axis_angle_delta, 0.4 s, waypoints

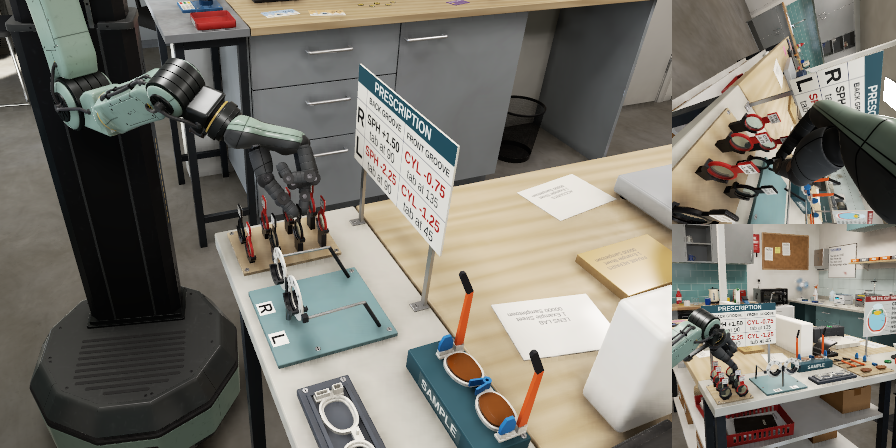R 485 425 993, 53 25 -81, -16 97 19, 0, tips 20 46 148, 22 64 150, 8 52 87, -13 49 77. Base. Camera 1283 338 1518, -81 15 -57, 17 99 3

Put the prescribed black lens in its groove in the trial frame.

position: 0.0 0.0 0.9; thumb: 0.1 0.6 -0.1; index: 0.1 -0.4 -0.2; middle: 0.0 0.0 -0.6; ring: 0.0 0.0 -0.5
base: 0.0 0.0 0.0
